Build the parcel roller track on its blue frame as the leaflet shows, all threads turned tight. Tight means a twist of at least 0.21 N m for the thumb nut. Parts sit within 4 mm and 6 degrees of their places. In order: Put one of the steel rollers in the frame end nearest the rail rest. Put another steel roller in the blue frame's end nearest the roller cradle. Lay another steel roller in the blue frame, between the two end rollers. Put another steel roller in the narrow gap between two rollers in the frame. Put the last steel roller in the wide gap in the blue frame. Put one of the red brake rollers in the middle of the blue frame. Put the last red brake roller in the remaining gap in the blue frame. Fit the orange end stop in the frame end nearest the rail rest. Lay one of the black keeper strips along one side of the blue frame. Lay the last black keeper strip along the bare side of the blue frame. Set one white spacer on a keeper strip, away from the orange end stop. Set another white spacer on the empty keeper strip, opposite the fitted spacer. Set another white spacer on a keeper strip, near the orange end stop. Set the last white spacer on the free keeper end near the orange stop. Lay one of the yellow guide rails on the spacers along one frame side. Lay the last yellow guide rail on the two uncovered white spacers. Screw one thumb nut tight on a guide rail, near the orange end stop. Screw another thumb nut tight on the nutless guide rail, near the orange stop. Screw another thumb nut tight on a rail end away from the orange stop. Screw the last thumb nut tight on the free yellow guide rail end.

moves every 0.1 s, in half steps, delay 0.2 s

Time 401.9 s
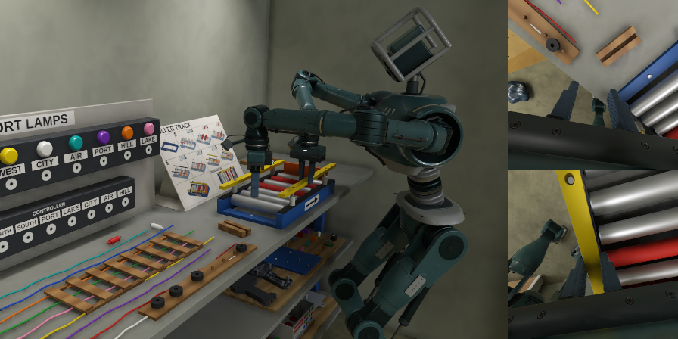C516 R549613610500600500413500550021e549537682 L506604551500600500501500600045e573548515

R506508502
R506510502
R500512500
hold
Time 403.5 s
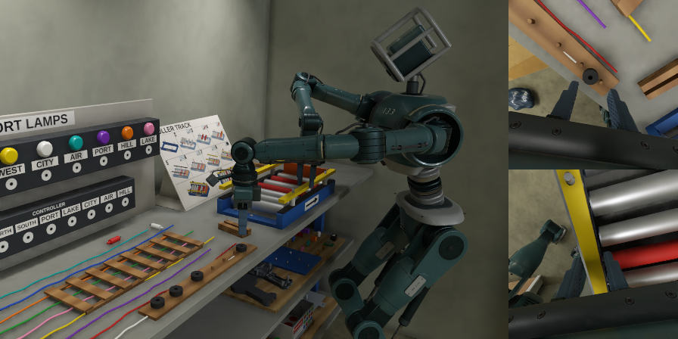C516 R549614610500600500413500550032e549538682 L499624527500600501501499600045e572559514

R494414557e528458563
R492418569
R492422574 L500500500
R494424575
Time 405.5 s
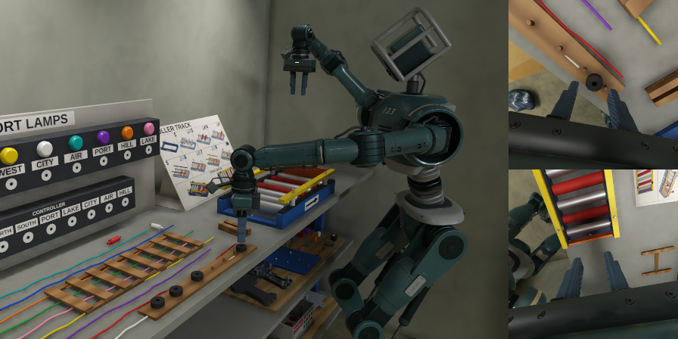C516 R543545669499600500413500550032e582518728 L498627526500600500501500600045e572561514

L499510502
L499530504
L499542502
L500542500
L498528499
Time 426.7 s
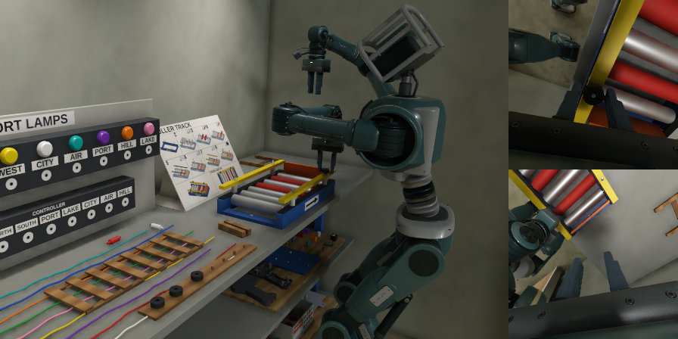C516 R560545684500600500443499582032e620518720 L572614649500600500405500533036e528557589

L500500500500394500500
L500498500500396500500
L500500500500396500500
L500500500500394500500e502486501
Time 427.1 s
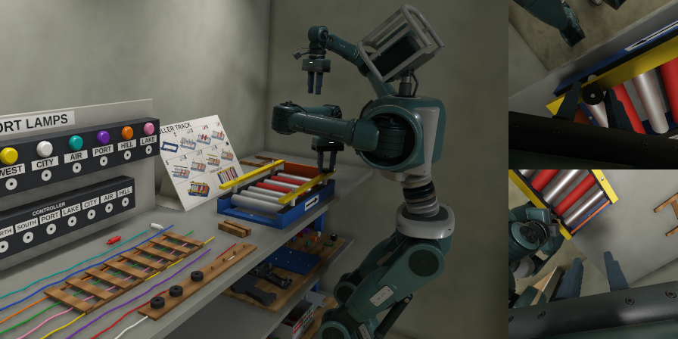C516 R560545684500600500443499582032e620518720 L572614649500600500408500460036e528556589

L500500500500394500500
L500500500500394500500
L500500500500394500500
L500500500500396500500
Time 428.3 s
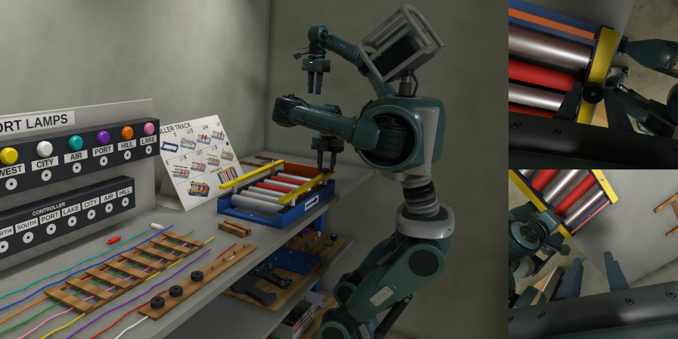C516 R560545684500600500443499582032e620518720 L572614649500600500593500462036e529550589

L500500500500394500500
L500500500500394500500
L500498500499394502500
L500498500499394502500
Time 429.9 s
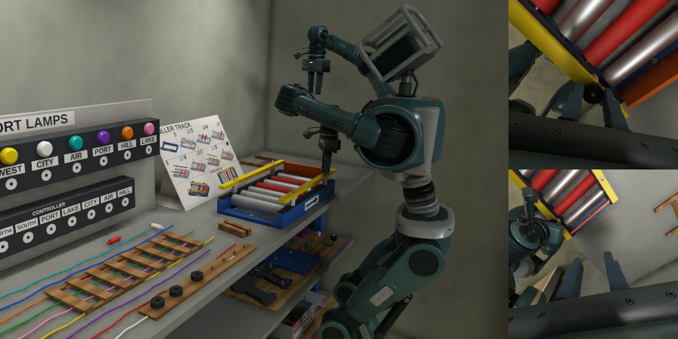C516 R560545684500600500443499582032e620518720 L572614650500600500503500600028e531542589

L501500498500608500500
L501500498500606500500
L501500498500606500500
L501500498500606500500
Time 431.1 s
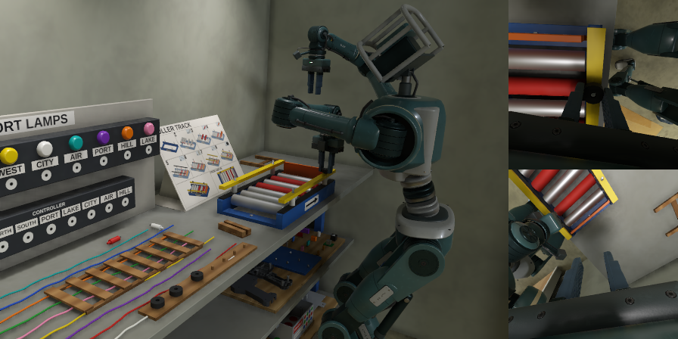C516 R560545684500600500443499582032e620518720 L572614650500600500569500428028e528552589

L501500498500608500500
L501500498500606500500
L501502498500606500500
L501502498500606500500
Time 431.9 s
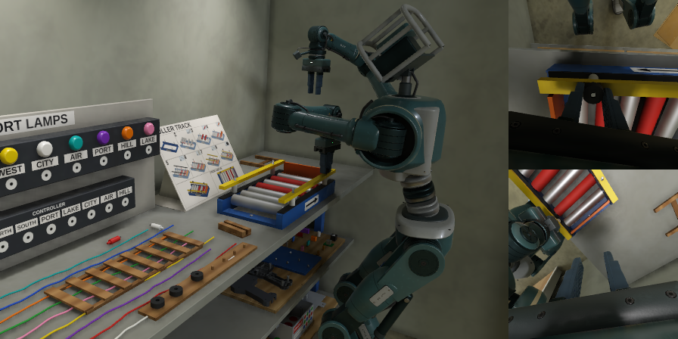C516 R560545684500600500443499582032e620518720 L572614650500600500427500431028e528555589

L501502498500606500500
L501502498498606499500
L501502498498600499500
L501502498500564500500
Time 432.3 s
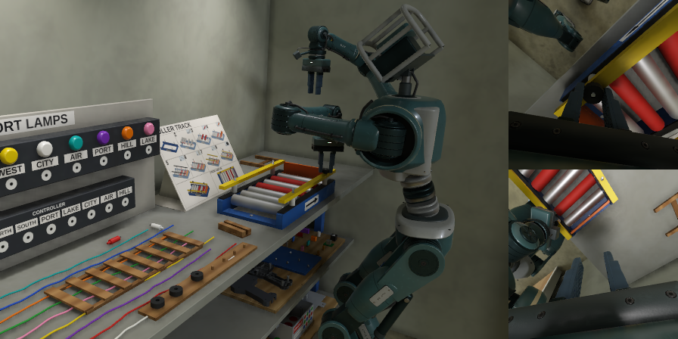C516 R560545684500600500443499582032e620518720 L572614650500600500400500503028e528557589

hold
hold
hold
L500500500500500500500
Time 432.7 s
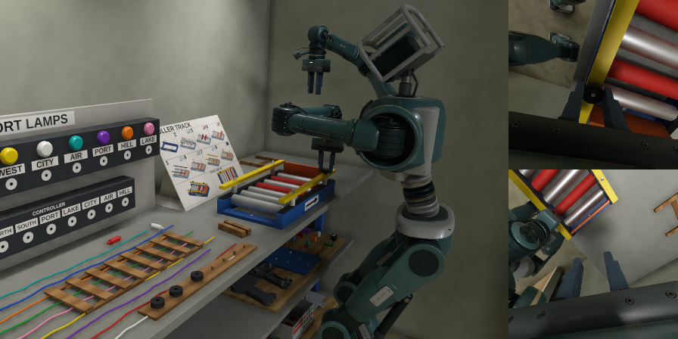C516 R560545684500600500443499582032e620518720 L572614650500600500408500540028e528557589

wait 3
L501500498500496500510
L501500498500488500508
L499500497500454500500
L498500499500416500500
L500500500500398500500
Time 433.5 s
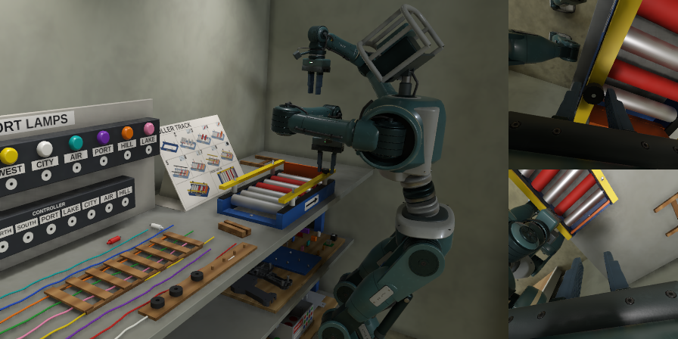C516 R560545684500600500443499582032e620518720 L573614649500600500407500537037e528557589

L500500500500396500500
L500500500500396500500
L500500500500396500500
L502500501500396500500
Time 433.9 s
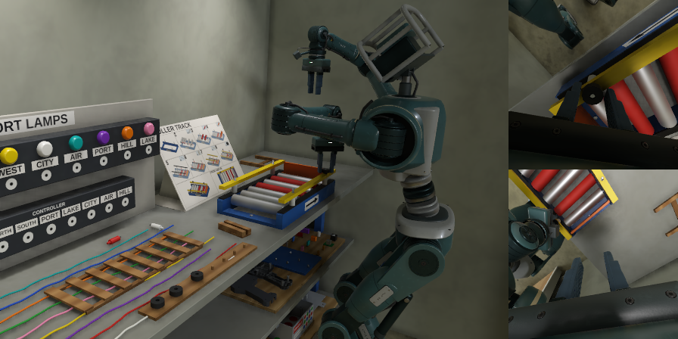C516 R560545684500600500443499582032e620518720 L572614649500600500405500470036e528556589

L502500501500394500500
L500500500500394500500
L498500499500396500500
L498500499500396500500
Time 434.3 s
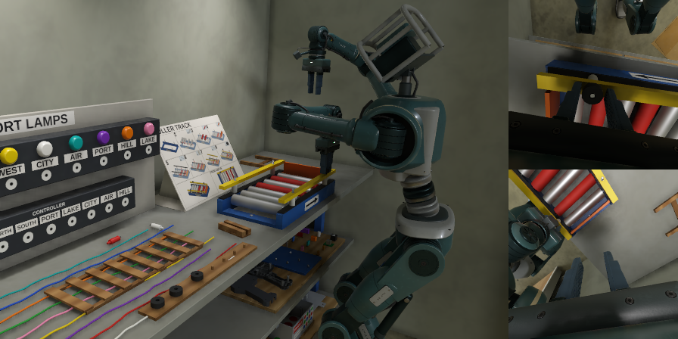C516 R560545684500600500443499582032e620518720 L572614649500600500453500412036e528555589

L499500502500394500500
L499500502500396500500
L500500500500396500500
L500500500500396500500
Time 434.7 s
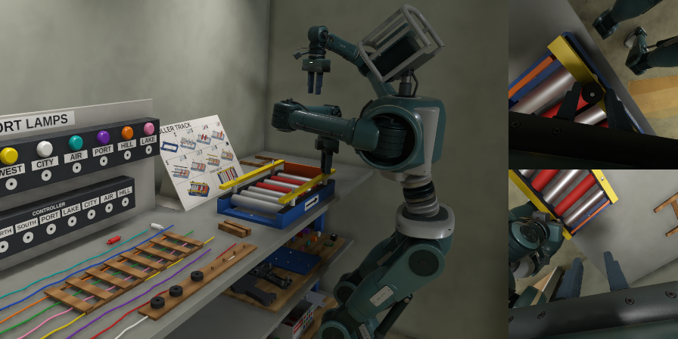C516 R560545684500600500443499582032e620518720 L572614649500600500528500404036e528554589

L502500501500402500479
L500500500499436502500
L500500500499480502500
L501500498500532500500
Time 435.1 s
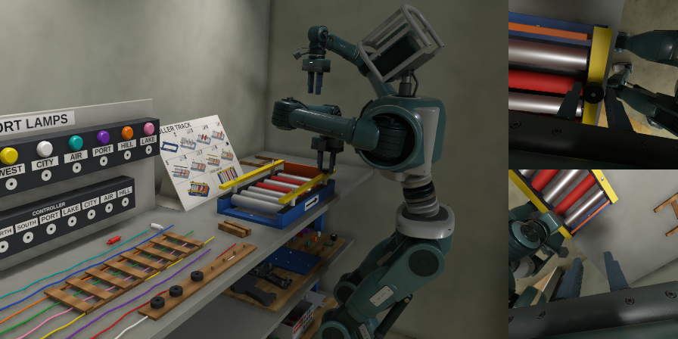C516 R560545684500600500443499582032e620518720 L572614649500600500586500450031e528553589

L501500498500574500500
L501500498500594500500
L501500498500598500500
L501500498500596500500
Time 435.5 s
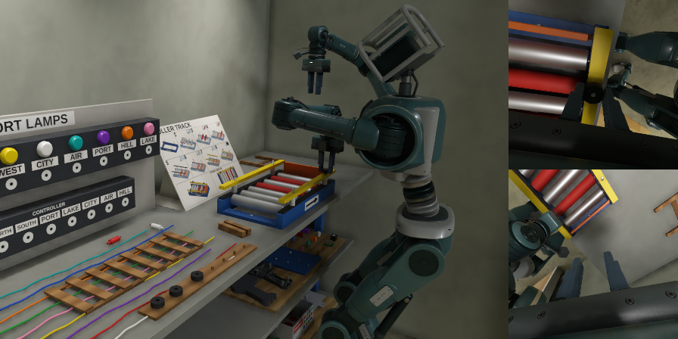C516 R560545684500600500443499582032e620518720 L572614650500600500578500437028e528553589

L501500498500596500500
L501500498500598500500
L501500498500598500500
L501500498500598500500
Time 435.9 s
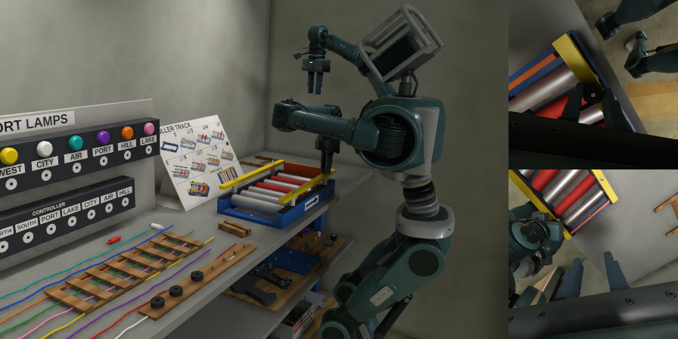C516 R560545684500600500443499582032e620518720 L572614650499600500518500402028e528555589

L501500498498598499500
L501500498498596499500
L501500498498594499500
L501500498498584499500
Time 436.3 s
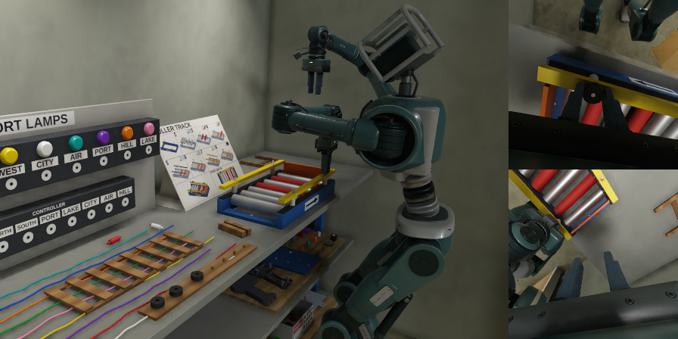C516 R560545684500600500443499582032e620518720 L572614650499600500449500414028e528556589

L501500498498574499500
L501500498498568499500
L501500498498562499500
L501500498500540500500
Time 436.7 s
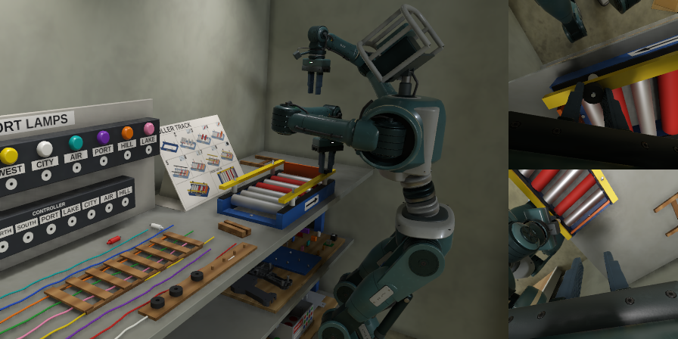C516 R560545684500600500443499582032e620518720 L572614650499600500408499460028e528557589

L501500498500516500500
hold
hold
L501500498498522499500
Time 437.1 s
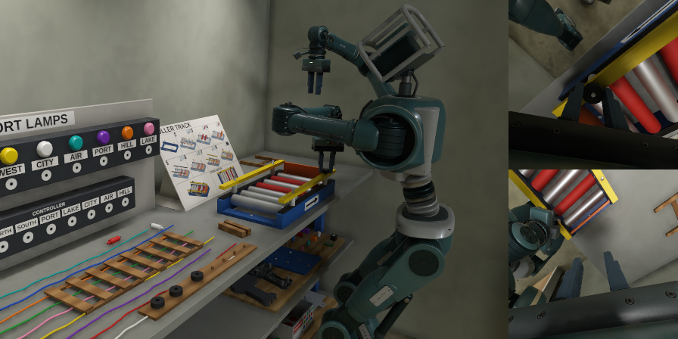C516 R560545684500600500443499582032e620518720 L572614650499600500401499489028e528557589

L501500498498538499500
L501500498498530499500
hold
hold
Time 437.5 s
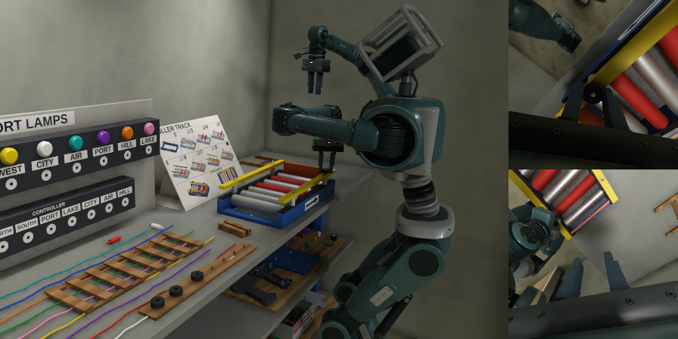C516 R560545684500600500443499582032e620518720 L572614650499600500400499502028e528557589

L501500498500502500512
hold
hold
hold
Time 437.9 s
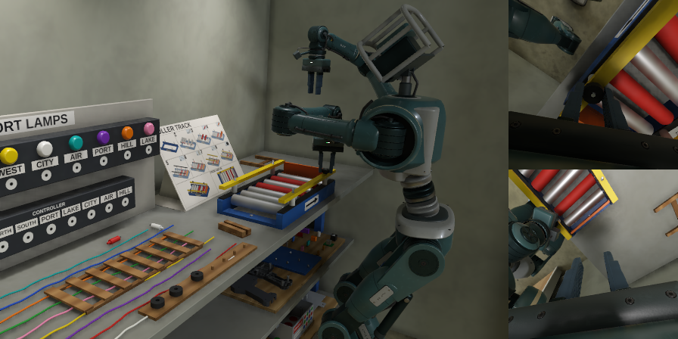C516 R560545684500600500443499582032e620518720 L572614650499600500400499507032e528558589

L498496499498500499504
L496470494500494500500
L491448488502484501500
L480456467502466501500
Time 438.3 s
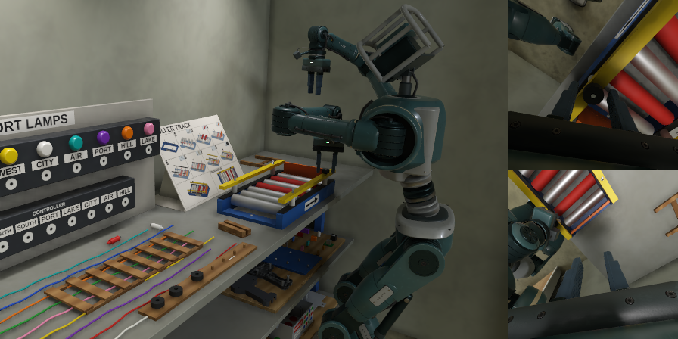C516 R560545684500600500443499582032e620518720 L572614649499600500400500507044e528557589

L468480448500448500500
L460494434500436500500
L457500429500432500500e474488420
L456500427498430499500
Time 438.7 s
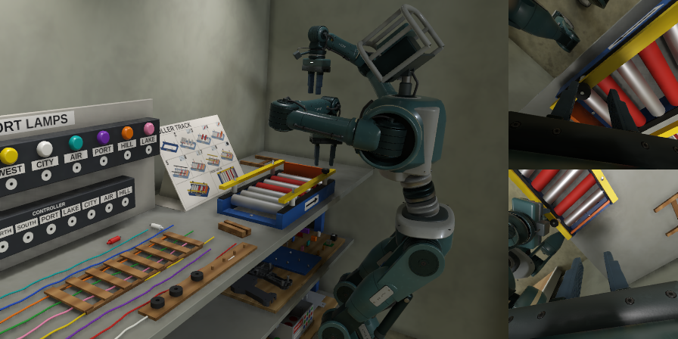C516 R560545684499600500443499582032e620518720 L568606643499600501401499483044e524553581

L457500425498428499500
L457502425500430500500
L456502427500430500500
L458500427498430499500
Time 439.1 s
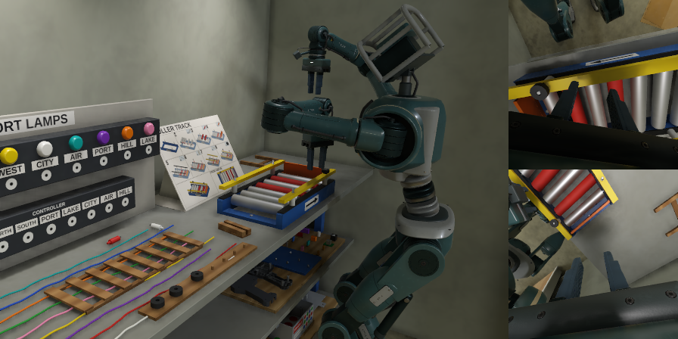C516 R560545684499600500443499582032e620518720 L559606627499600500423499436044e519551563

L458500427498430499500
L456500427500430500500
L456500427500430500500
L456500427500430500500e525500407
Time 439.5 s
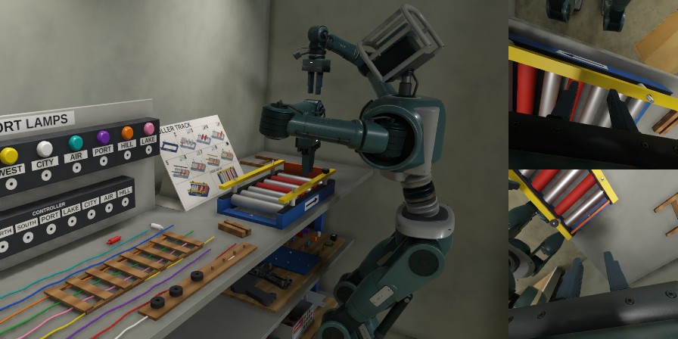C516 R560545684499600500443499582032e620518720 L550606611499600500465500406044e519552543

L456500427498428499500e531496409
L458500427498430499500
L458500427499430502500
L456502427499430502500
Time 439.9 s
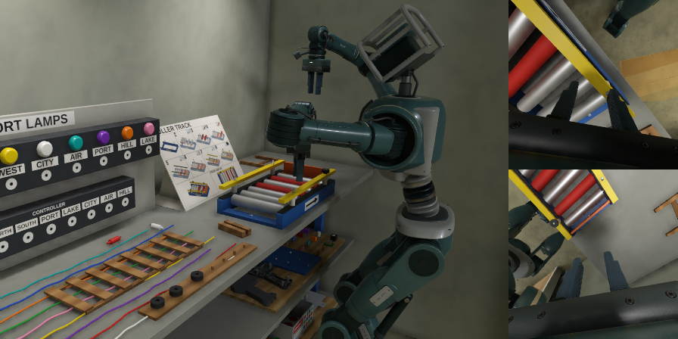C516 R560545684500600500443499582032e620518720 L540606596500600500518500402044e524552522

L456502427500430500500
L456500427500430500500
L456500427498432499500
L458500427498432499500
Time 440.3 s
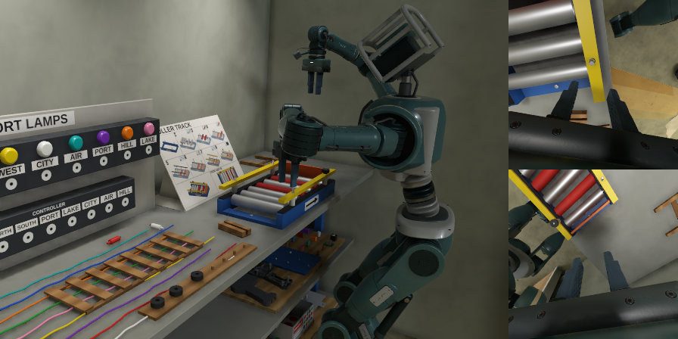C516 R560545684499600500443499582032e620518720 L531606580500600500565500424044e534554505

L458500427500430500500
L456500427499430502500
L456500427497430501500
L456500427500430500500
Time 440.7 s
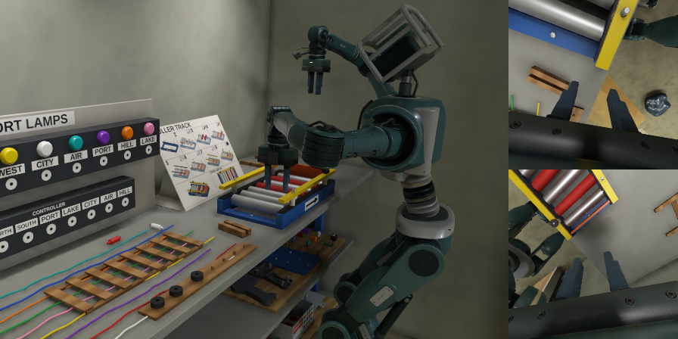C516 R560545684500600500443499582032e620518720 L522606564500600500594500467044e544557493

L458502427500430500500
L458502427500430500500
L456500427497430501500
L456500427497432501500
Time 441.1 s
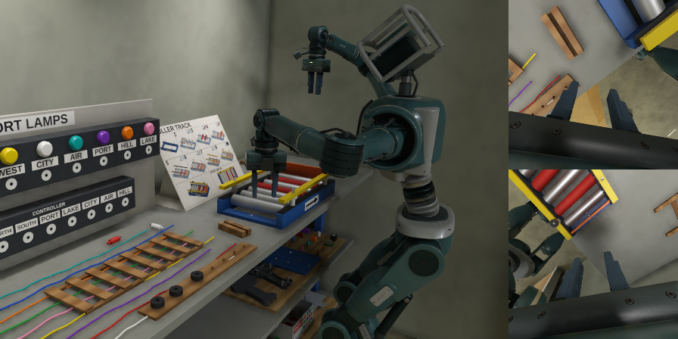C516 R560545684499600500443499582032e620518720 L512606549500600500598500519044e553559486

L456500427500430500500
L456500427500430500500
L456500427499430502500
L458500427499432502500
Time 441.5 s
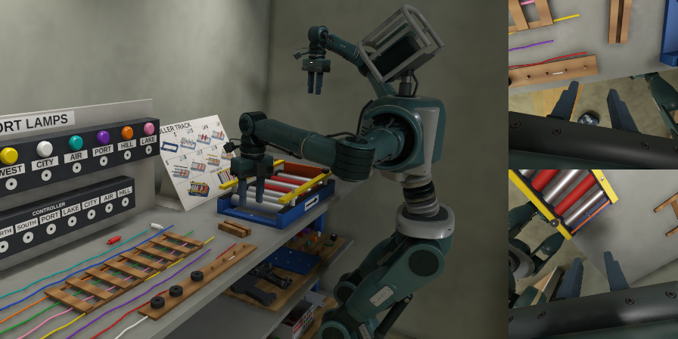C516 R560545684499600500443499582032e620518720 L503606533500600500576500565044e558560483

L458500427500430500500
L456502427498430499500
L456502429497430501500
L456500429499430502500
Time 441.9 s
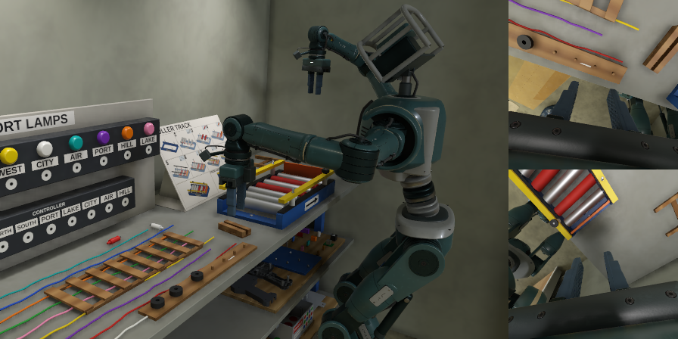C516 R560545684499600500443499582032e620518720 L493606517500600501532499595044e560561482

Re502500501 L456502427499432502500e484490509
L458512427500436500500
L459524432499444502500
L466556441498460499500
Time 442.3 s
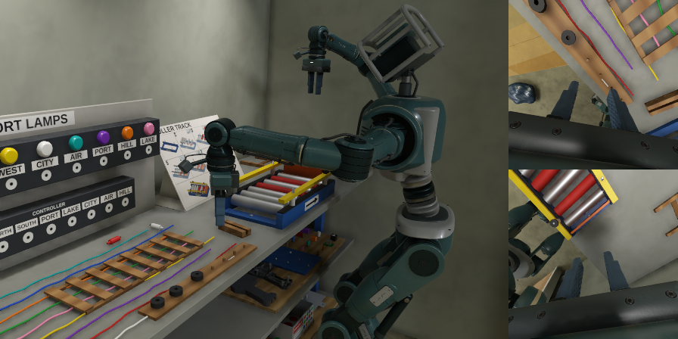C516 R560545684499600500443499582032e620518720 L484607502500600501481499598044e557560484

L471580451498478499500
L478582462
L484570473499498502500
L492542487
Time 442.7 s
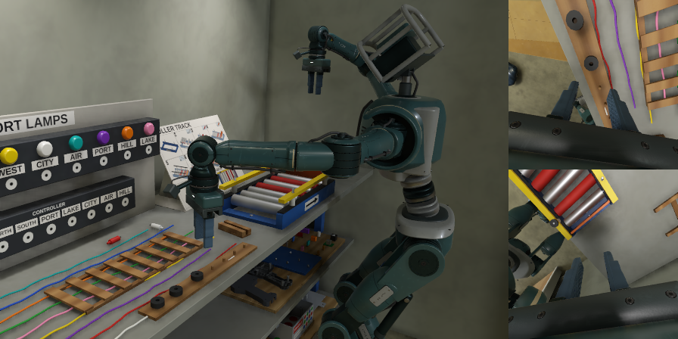C516 R560545684499600500443499582032e620518720 L476617489500600501451500587044e551560487

L497514497
hold
hold
hold
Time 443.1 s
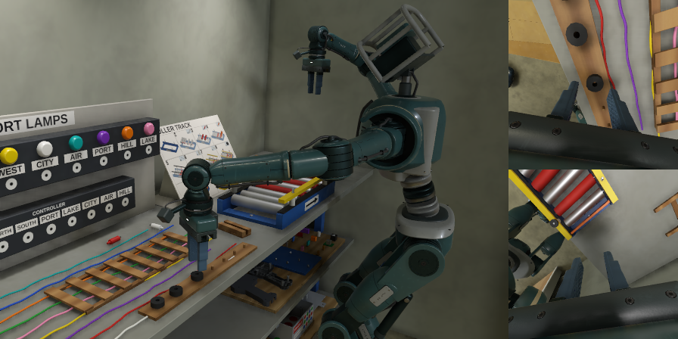C516 R560545684499600500443499582032e620518720 L474627485500600501450499587044e548562489

L497520501
L497538503
L499544504
L500536500
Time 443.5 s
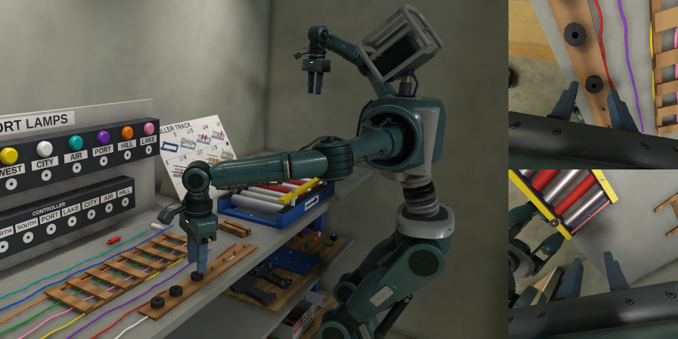C516 R560545684499600500443499582032e620518720 L473630485500600501450499587044e548563489

L500520500
hold
hold
L500500500500500500472
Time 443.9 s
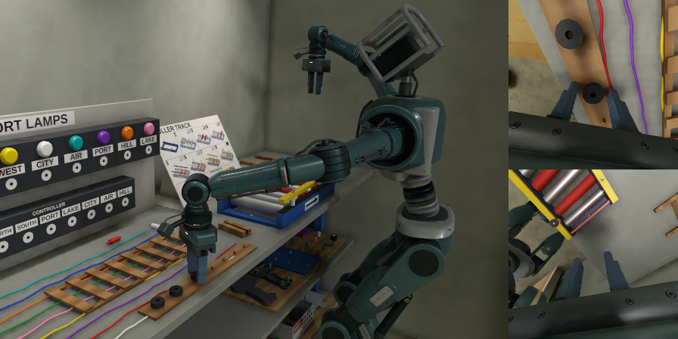C516 R560545684500600500443499582032e620518720 L473636486500600501450499587044e547565491

hold
hold
hold
hold
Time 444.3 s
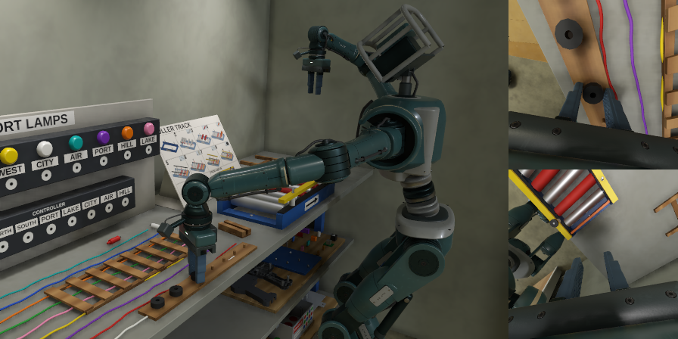C516 R560545684500600500443499582032e620518720 L473636486500600501450499587030e547565491

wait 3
L500468500
L500434500
L500408500
L502398505
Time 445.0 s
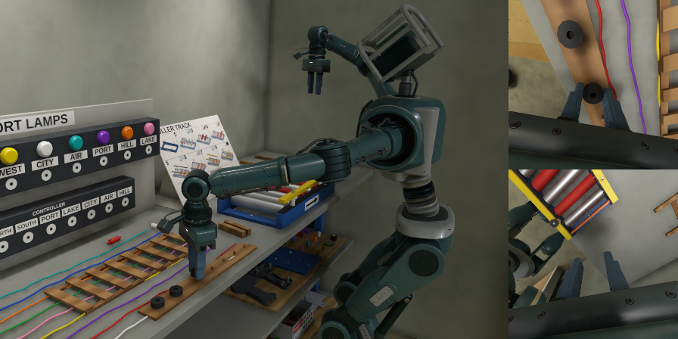C516 R560545684500600500443499582032e620518720 L473632486500600501450499587029e547564490

L506402525500498500500
L511416551500494500500
L519444577501492498500
L525472594501492498500
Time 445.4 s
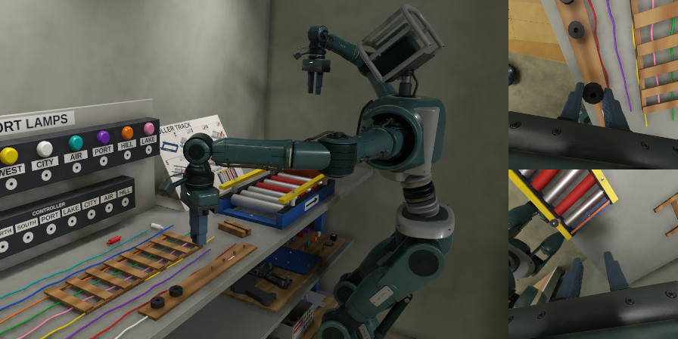C516 R560545684500600500443499582032e620518720 L474611489499600500449499586029e550560488

L527488603501490498500
L527494608501490498500e499492504
L525496607501490498500
L525494607502490501500
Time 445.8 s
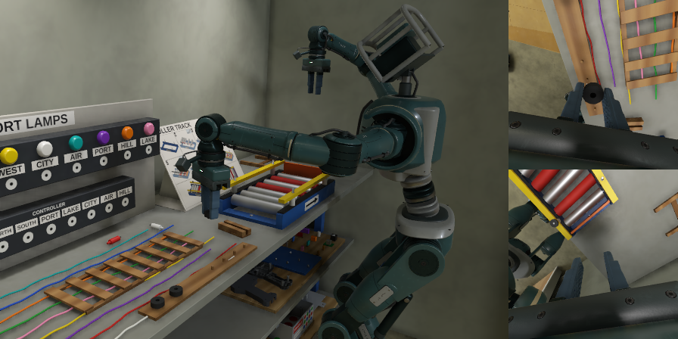C516 R560545684500600500443499582032e620518720 L480605509499600500443500582029e552559487

L528494606502490501500
L528494606500490500500
L526494605501490498500
L526494605501490498500
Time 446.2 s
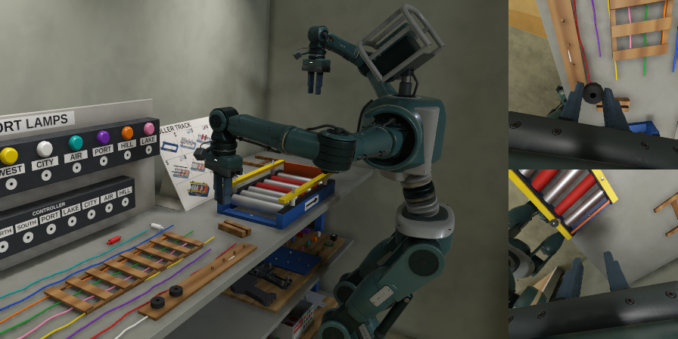C516 R560545684500600500443499582032e620518720 L486603532499600500438499578029e549557489

L528494606502490501500e464484536
L527492608502490501500
L528492606500490500500
L528494606501490498500
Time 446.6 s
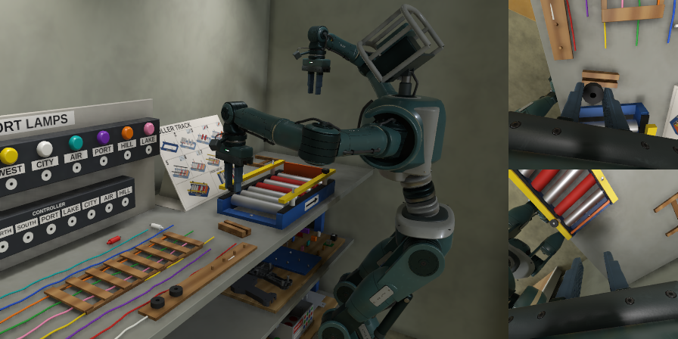C516 R560545684500600500443499582032e620518720 L492602555499600500432499573029e541555496

L526494605501490498500
L526492605502490501500
L528494606502490501500e462482571
L528494606500490500500e463482578
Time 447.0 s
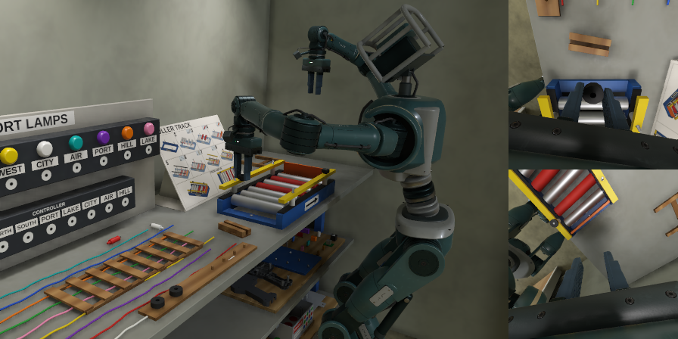C516 R560545684500600500443499582032e620518720 L498600577500600500427500568029e531553508

L526492605500490500500e468480584
L526494605500490500500
L528494606502490501500
L528492606502490501500
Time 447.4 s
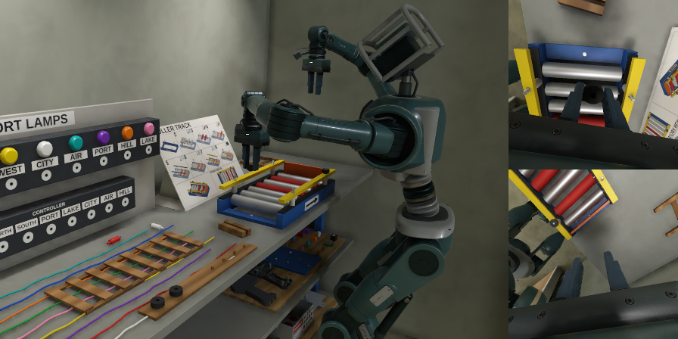C516 R560545684500600500443499582032e620518720 L504599600500600500422500562029e523549525

L528492606500490500500
L528494604500490500500
L528494606502490501500
L526494605502490501500
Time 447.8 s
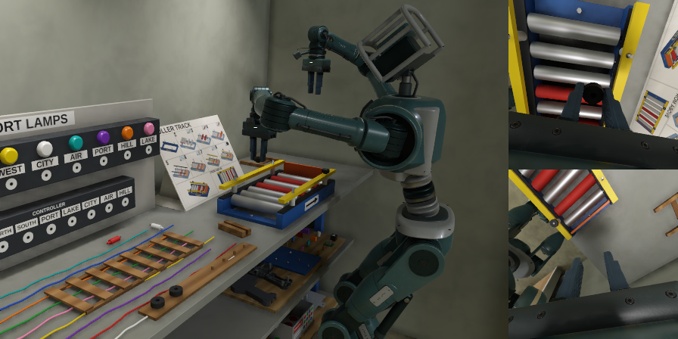C516 R560545684500600500443499582032e620518720 L510598623500600499417500556029e520546546

L526494605500490500500
L528492604500490500500
L528492604502490501500
L528492606502490501500
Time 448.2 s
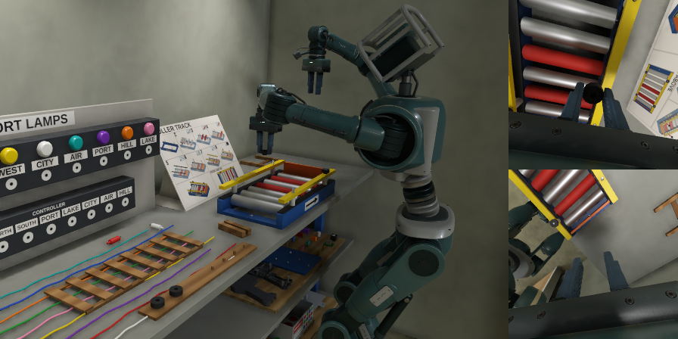C516 R560545684500600500443499582032e620518720 L516596645500600499413500549029e521545568

L526492605502490501500
L525496601502490501500
L520512580501492503500
L513530552
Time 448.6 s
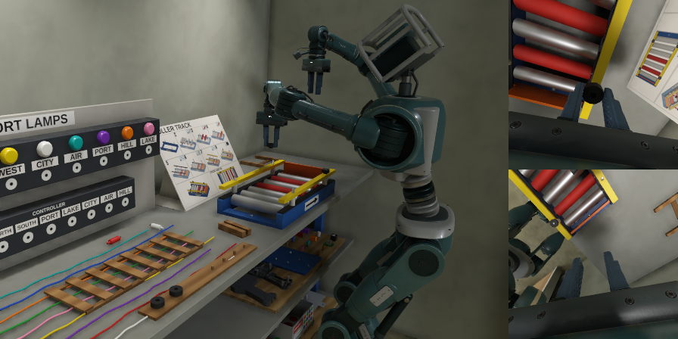C516 R560545684500600500443499582032e620518720 L522595668500600500410501543029e531545591

L504534525502498501500
L499530508
L497516501
hold
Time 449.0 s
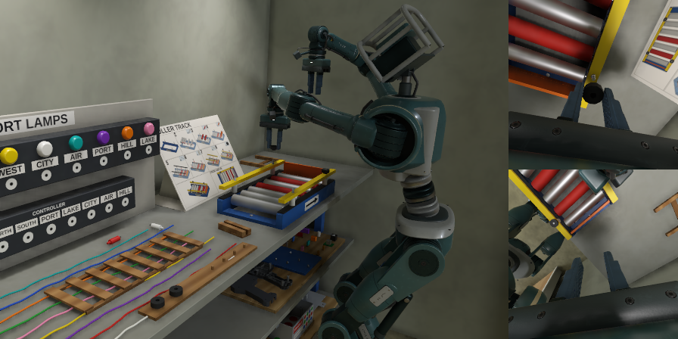C516 R560545684500600500443499582032e620518720 L524600678500600500408500540029e540549604

hold
L501514498
L501530498
L500536500
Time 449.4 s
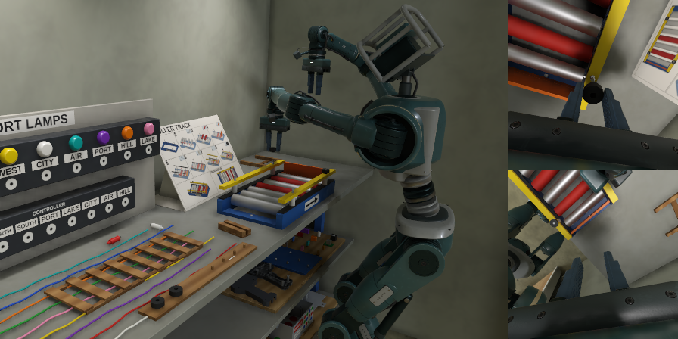C516 R560545684500600500443499582032e620518720 L524602678500600501408500540029e540550604

L498532499
L500520500
hold
hold
